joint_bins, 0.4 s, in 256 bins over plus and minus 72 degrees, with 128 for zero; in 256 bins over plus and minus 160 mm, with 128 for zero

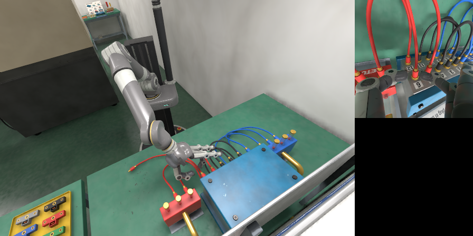R joints 21 36 35 90 0 49 -122, 710 176 146, 22 50 -84, -33 85 42, 26, tips 0 -26 158, 30 121 160, 0 24 161, -30 123 158. Torso joints 682. Base. Camera 1047 119 811, -72 3 -70, 16 98 -12

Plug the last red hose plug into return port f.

136 104 122 162 141 98 149 44 128 128 128 128 130 127 128 128 128 128 128 127 128 128 128 128
